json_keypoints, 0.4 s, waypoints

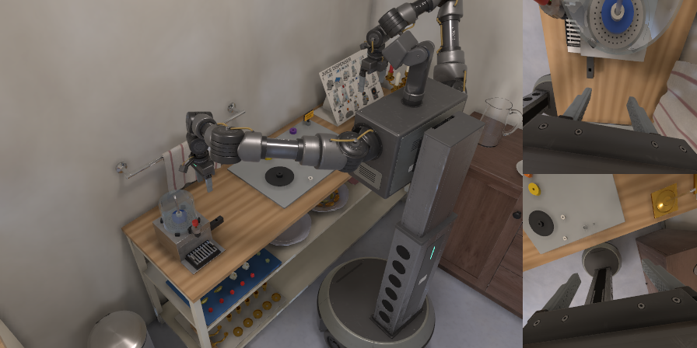R 372 -200 1176, 0 0 -100, 0 -100 0, 110. L 512 554 964, -1 0 -100, 100 -2 -1, 64. Base. Camera -618 1095 2094, 61 -44 -66, -61 -79 -4
{"right": {"points": [371.9, -199.8, 1295.6, 371.8, -134.8, 1175.6, 371.8, -264.8, 1175.6]}, "left": {"points": [512.7, 553.9, 1084.1, 553.8, 553.4, 963.8, 470.1, 555.0, 964.3]}, "base": [0.0, 0.0, 0.000]}

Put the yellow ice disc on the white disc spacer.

{"right": {"points": [372.0, -199.8, 1295.5, 371.9, -134.8, 1175.6, 371.9, -264.8, 1175.5]}, "left": {"points": [522.8, 473.1, 1020.2, 563.4, 465.0, 900.0, 481.0, 480.0, 900.4]}}
